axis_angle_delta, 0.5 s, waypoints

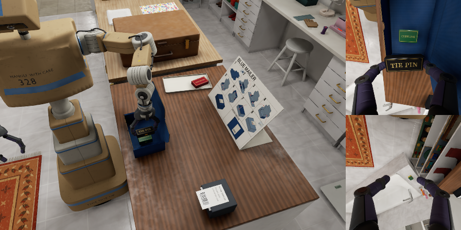R 373 -185 1016, 34 20 -92, -4 98 19, 61, tips 0 -39 146, 0 39 146. L 458 367 1006, 4 -11 -99, -1 99 -11, 80, tips 0 51 146, 0 -46 147. Base. Camera 1122 221 1865, -61 26 -75, 39 92 1

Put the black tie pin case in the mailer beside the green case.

right position: 0.0 0.0 0.0; gripper: 6.1; thumb: 0.0 0.0 0.0; index: 0.0 0.0 0.0
left position: -0.3 1.0 -7.2; rotation: 0.78 0.29 -0.56 7.8; gripper: 6.5; thumb: 0.0 -1.3 -0.1; index: 0.0 1.8 -0.2
base: 0.0 0.0 0.0
